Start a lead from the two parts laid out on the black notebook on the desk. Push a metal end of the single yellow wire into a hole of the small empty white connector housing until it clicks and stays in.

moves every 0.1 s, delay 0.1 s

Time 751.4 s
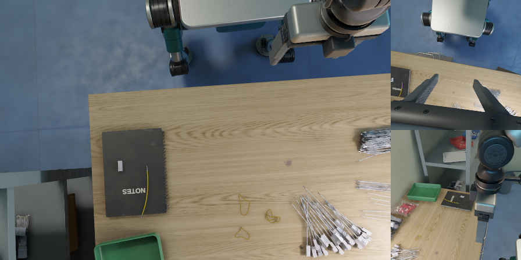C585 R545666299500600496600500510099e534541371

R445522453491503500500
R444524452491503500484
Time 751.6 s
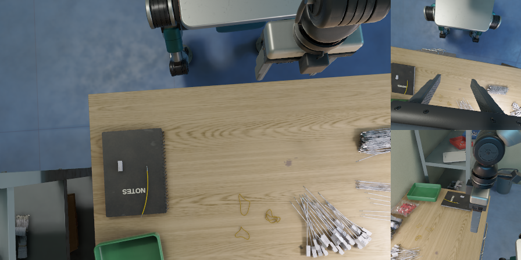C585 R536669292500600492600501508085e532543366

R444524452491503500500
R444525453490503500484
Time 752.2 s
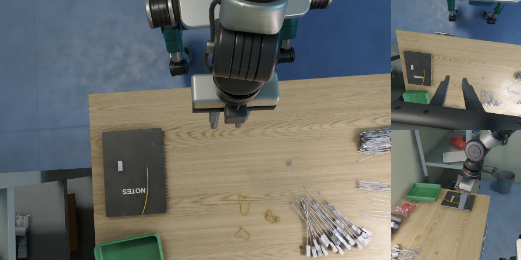C585 R510681270500597477600501502035e519554352

R446532455488504500500
R447534455488504500500
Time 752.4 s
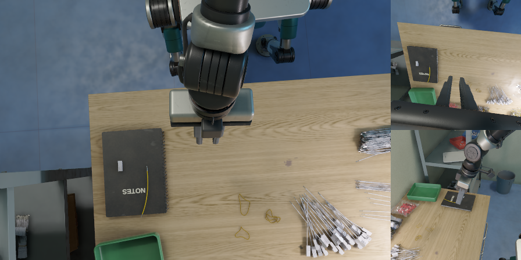C585 R502686263499596471600501500020e514560348

R448537456487505500500
R449539457486505500500
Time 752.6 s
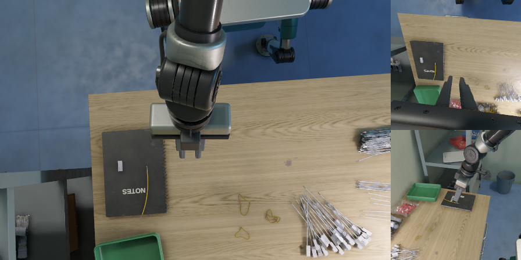C585 R493692256498594465600501498020e508566344

R451542459485505500500
R454543461485505500500
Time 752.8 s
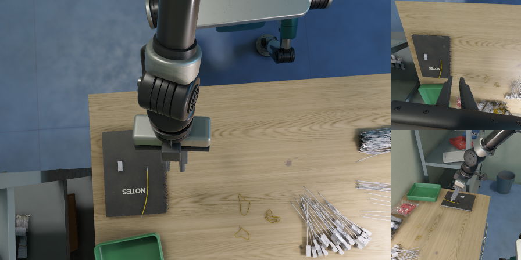C585 R485698249497591458600501495020e502573341

R459543466487505500500
R466540471490504500500
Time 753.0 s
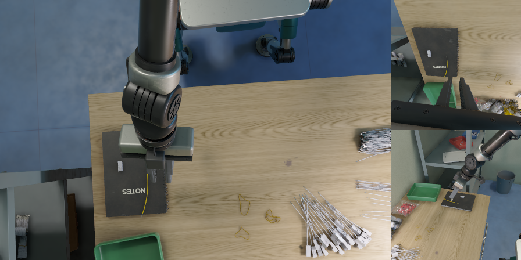C585 R478705244496588452600500492020e495581339

R475532478
R484524485
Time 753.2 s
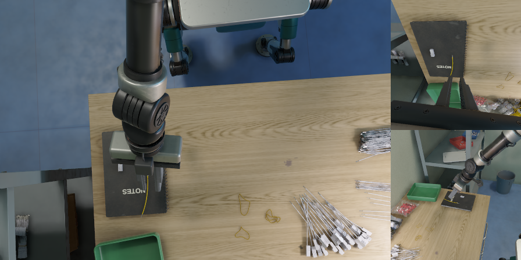C585 R473711240495586449600500491020e491588337

R491515491498500500500
hold
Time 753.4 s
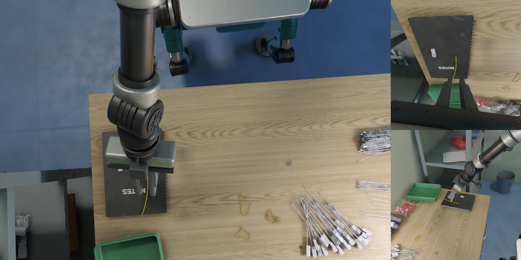C585 R471714238495585448600500490020e490592337

hold
hold
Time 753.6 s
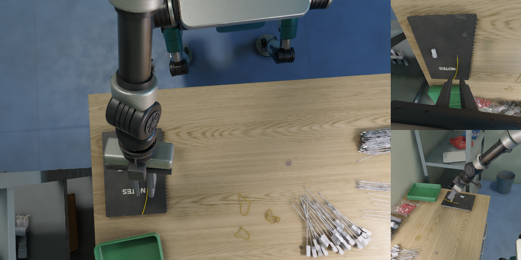C585 R471715237495585447600500491020e489593337

hold
R500501500500500500489
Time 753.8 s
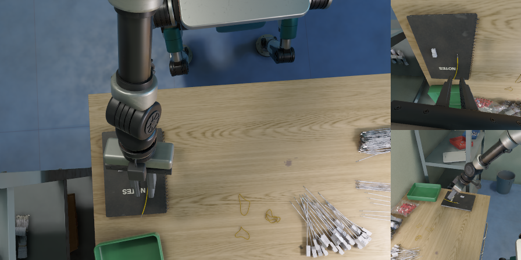C585 R471715237495585447600500491020e489593337

R500502499
R500504498
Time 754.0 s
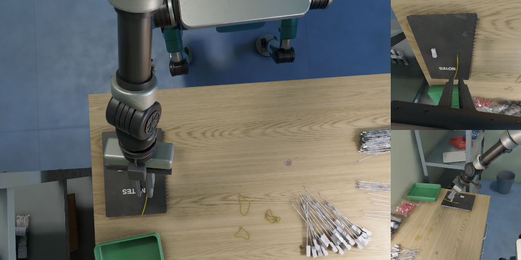C585 R471715237495585447600500491008e489593337

R501506497
R501507497
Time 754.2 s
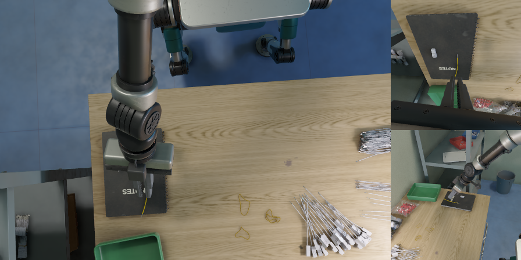C585 R471716237495585447600500491008e489594336

R501507497
R501506497
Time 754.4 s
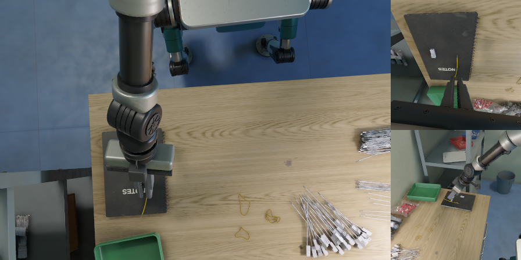C585 R471717237495585447600500491008e489596336

R501506497
R501507497
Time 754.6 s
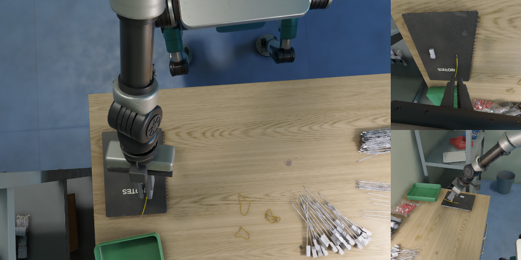C585 R471718236495585447600500491008e490596335

R500507498
R500507498
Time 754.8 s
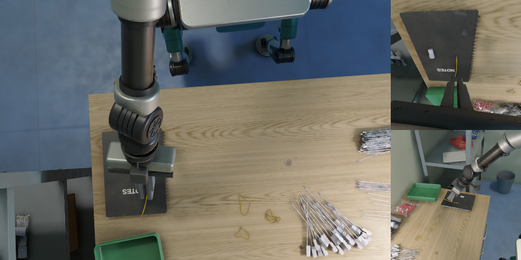C585 R472719236495585447600500491008e490598335

R500507498
R500507498
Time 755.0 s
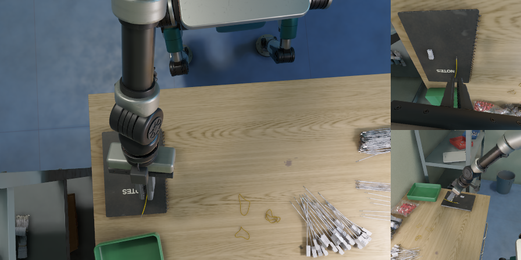C585 R471720235495585447600500491008e490599335

R500507499
R500507500
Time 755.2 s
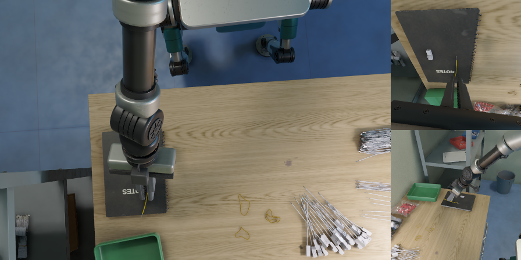C585 R472721235495585447600500491008e490600334

R500506500
R500506500
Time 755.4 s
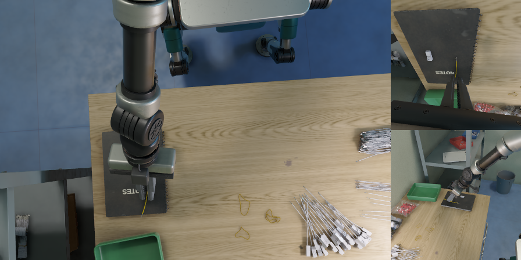C585 R472722235495585447600500491008e490601334

R500505499
R500505500
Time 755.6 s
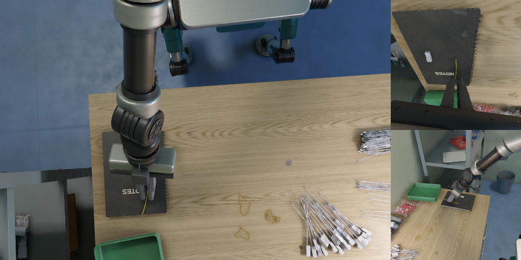C585 R472723235495585447600500491008e490601334

R500504500
R500504500
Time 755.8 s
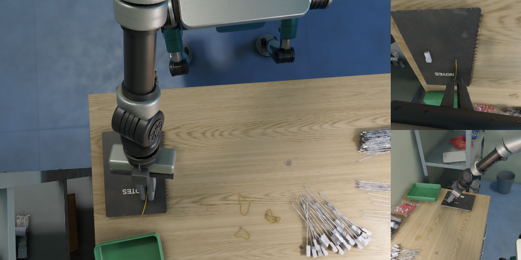C585 R472724235495585447600500491008e490602334

R500503500
R500503500
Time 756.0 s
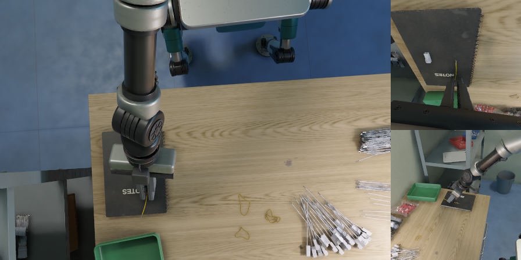C585 R471724235495585447600500491008e489602334

R500503500
R500504500
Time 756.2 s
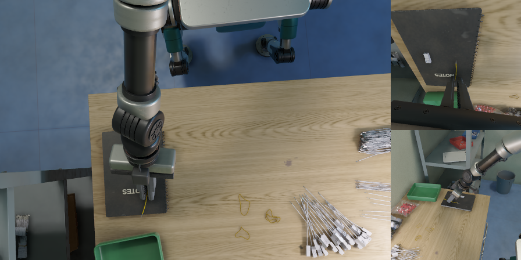C585 R471724235495585447600500491008e489603334

R500500500
hold
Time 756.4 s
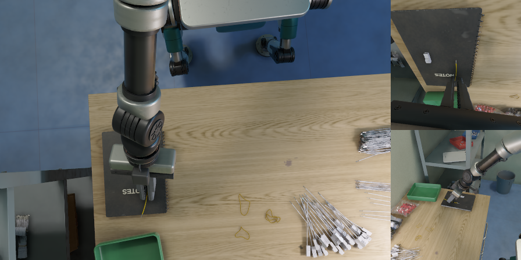C585 R471724235495585447600500491008e489603334

hold
hold
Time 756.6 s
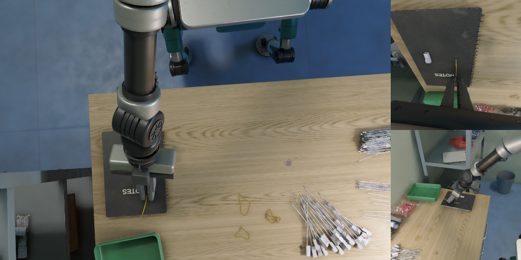C585 R471724235495585447600500491008e489602334

hold
hold
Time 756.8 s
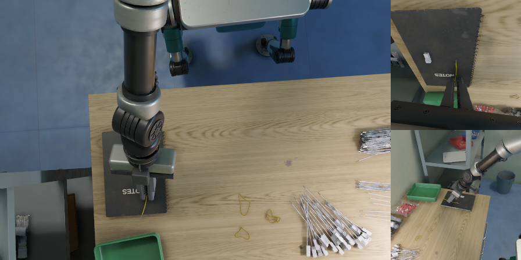C585 R471724235495585447600500491008e489602334

R500500500500500500497
hold
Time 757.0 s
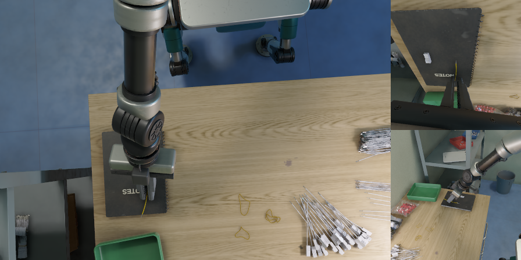C585 R471724235495585447600500491001e489602334

R500500501
R499497503500504500500
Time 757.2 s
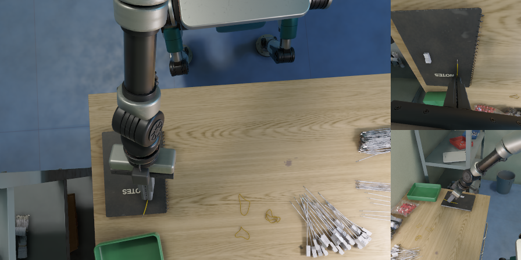C585 R471724235495585447600500491001e489602334

R498494506500510500500
R497491511500521500500
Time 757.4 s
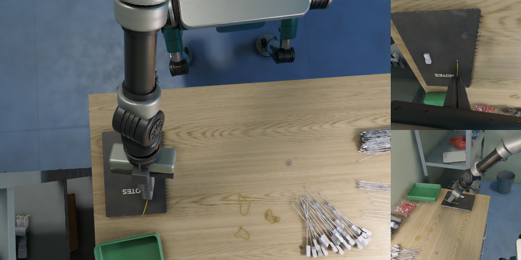C585 R471724236494585448599500487001e491601333

R494490516500532500500
R492492521501540500500
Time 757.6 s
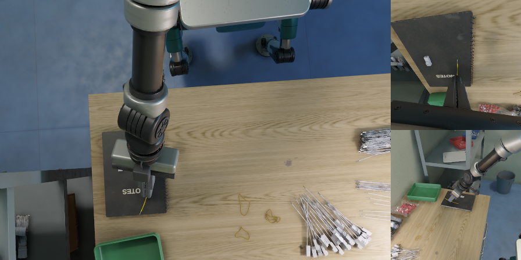C585 R471723238487585449596499474001e498598331

R490493523500544501500
R489494524500546501500
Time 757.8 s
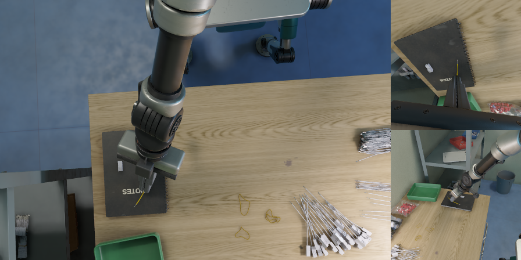C585 R469722242476586454588499453001e512596328

R490495524500547502500
R491495524499548502500
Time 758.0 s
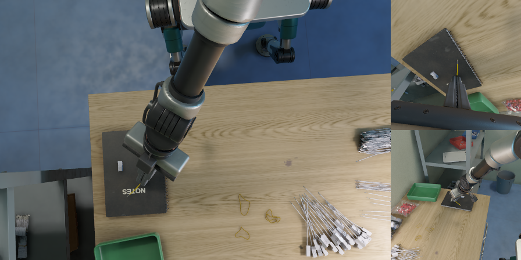C585 R468722246465586462574500432001e527599326

R493495523499548502500
R494495524499547502500
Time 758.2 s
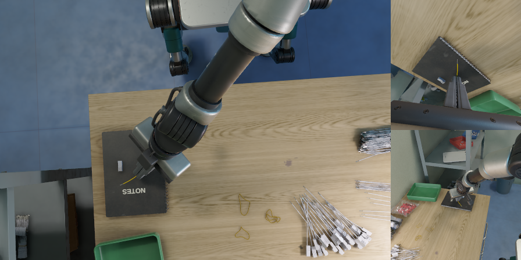C585 R466721250456585472554500416001e540606325

R495496525500547501500
R495498526500547501500
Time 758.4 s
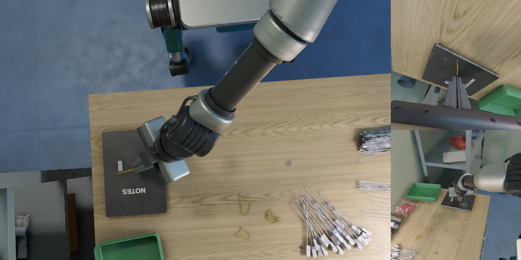C585 R465721254450585484531500405001e547614325

R495500527500547501500
R495502527500546501500
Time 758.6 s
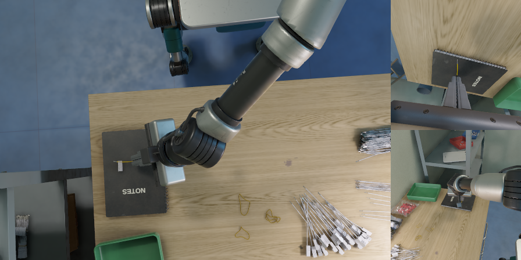C585 R465720258448585497506500400001e547621325

R495504527500545501500
R496506525500540500500
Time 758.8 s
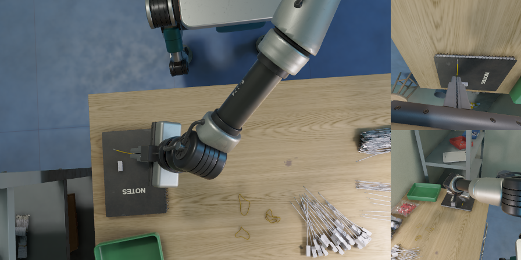C585 R464721262448585509482500402001e543626324

R497509521500534500500
R498509516500525500500
